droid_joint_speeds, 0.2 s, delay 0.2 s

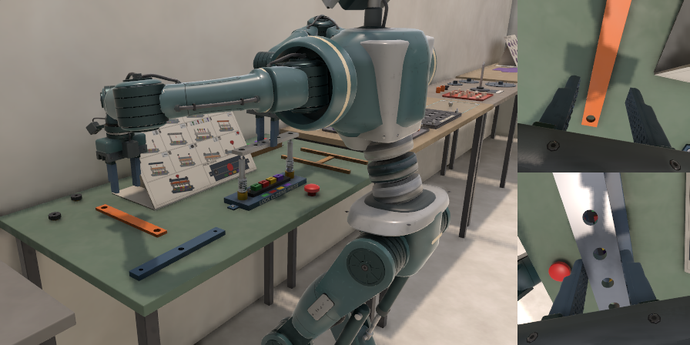R joints 104 15 -102 116 -82 76 9, 321 3 154, 0 1 -100, 100 0 0, 35. L joints 85 65 -93 94 -93 83 -150, 467 370 98, -1 0 -100, 0 -100 0, 50. Torso joints 385. Base. Camera -470 994 502, 60 -73 -33, -77 -64 0

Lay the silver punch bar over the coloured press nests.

[-0.11, -0.02, -0.10, -0.01, -0.15, -0.08, 0.03, 1.00, 0.00, 0.00, 0.00, 0.00, 0.00, 0.00, 0.00, 0.54, 0.000, 0.000, 0.000, 0.00]
